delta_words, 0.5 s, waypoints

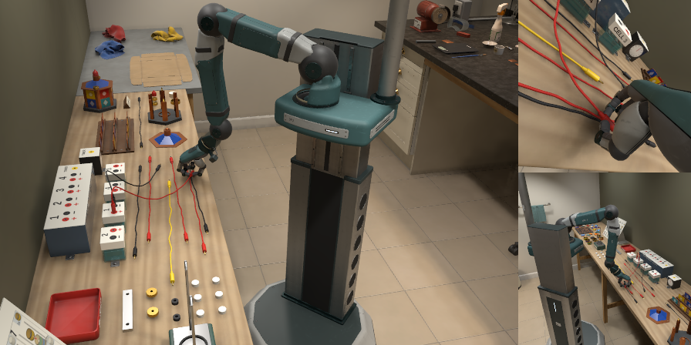R -228 942 1576, 2 99 14, -99 0 17, 0, tips 16 39 104, 19 59 106, 7 45 63. Base. Camera 947, 1 50 86, 100 -1 0

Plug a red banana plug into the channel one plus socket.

R right 1 up 16 tipaway 0t505520487i504480487m500500499 B500500500
